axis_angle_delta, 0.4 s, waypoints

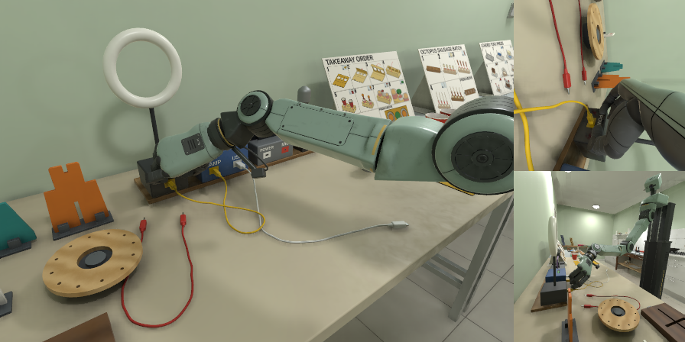R 829 314 62, 74 4 -67, 1 100 7, 15, tips 22 31 129, 23 79 131, 8 52 90, -13 48 80. Camera 228 492 378, 74 -50 -45, -57 -82 -1

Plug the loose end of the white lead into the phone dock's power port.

position: -4.4 -3.9 2.0; rotation: -0.03 0.20 -0.98 11.7; gripper: 1.3; thumb: 0.1 0.2 -0.1; index: -0.1 0.0 0.0; middle: 0.0 0.0 0.0; ring: 0.0 0.0 0.0
